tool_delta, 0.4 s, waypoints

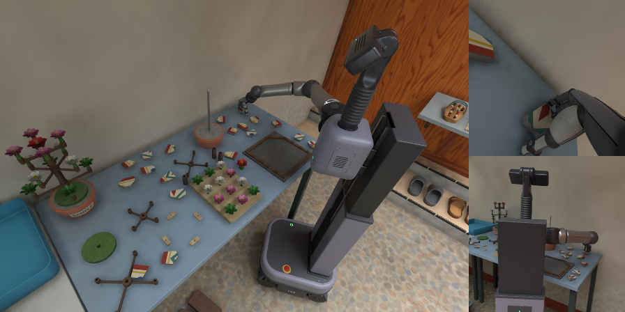R 93 855 1299, 0 100 0, -56 0 83, 52, tips 13 -6 104, 13 81 106, 5 37 63, -9 34 56. Base. Camera 867, 3 69 72, 100 -5 0

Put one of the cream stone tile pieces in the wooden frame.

R500500501500500500501t500501500i500505498m500500500r500500500 B500500500
